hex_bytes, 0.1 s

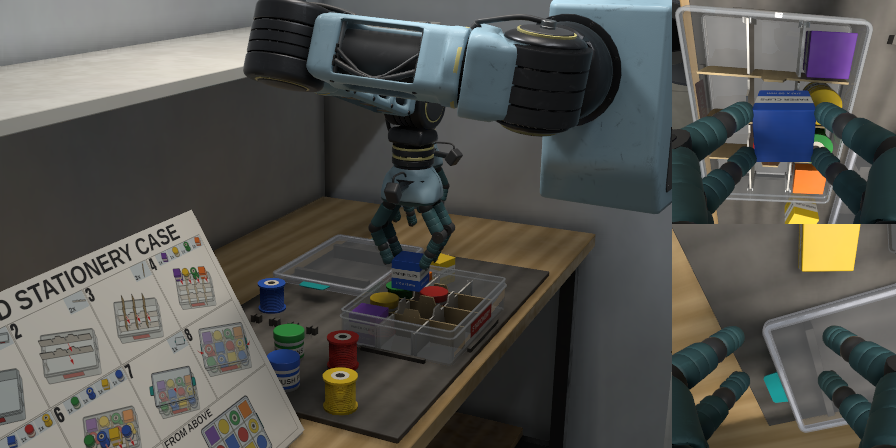R 139 470 1573, 0 100 0, -70 0 -71, 52, tips 19 -34 131, 19 34 131, -19 34 131, -19 -34 131. L 105 446 1278, -1 100 0, -91 -1 42, 39, tips 19 28 131, 19 -28 131, -19 -28 131, -19 28 131. Base. Camera 580, 0 30 95, 100 1 0

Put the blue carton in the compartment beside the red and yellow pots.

80080080080080080087A8008008008008008008008008008008008007F87F18088157F580AC7C800800800800800800800800800800800800800800800
